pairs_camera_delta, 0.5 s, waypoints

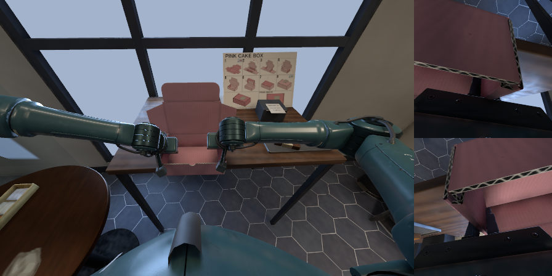R 52 31 541, -4 21 98, -100 1 -5, 14. L -155 49 544, -2 24 97, -100 2 -3, 9. Base. Head -6 42. Camera 1262, 0 -75 -67

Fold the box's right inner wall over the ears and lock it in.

R: position x=+0 y=+3 z=+5 rotation rx=-0.2 ry=+0.2 rz=-0.6 grip=-14 | L: position x=+0 y=+7 z=+7 rotation rx=+1.4 ry=-0.2 rz=-0.2 grip=-2 | base forward=+0 left=+0 turn_left=+0.0
